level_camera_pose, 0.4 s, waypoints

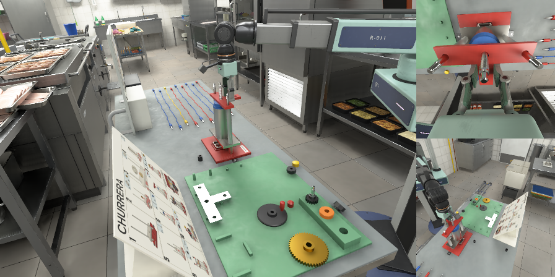R 48 344 935, 0 100 0, -31 0 95, 31. Base. Camera 568, -5 49 87, 100 9 0
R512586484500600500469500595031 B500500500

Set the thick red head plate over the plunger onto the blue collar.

R512586484500600500469500595042
